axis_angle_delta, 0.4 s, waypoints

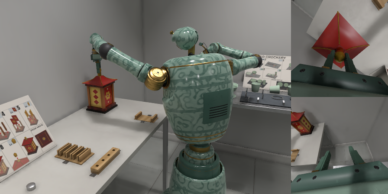R 509 -289 275, 59 57 -57, 70 -71 1, 58. L 597 425 281, 2 1 -100, -91 41 -1, 30. Base. Camera -990 809 649, 86 -40 -33, -43 -90 -2

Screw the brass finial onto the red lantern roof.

right position: 0.0 0.0 0.0
left position: 0.0 0.0 0.0; rotation: 0.00 0.00 -1.00 16.0; gripper: 2.7
base: 0.0 0.0 0.0
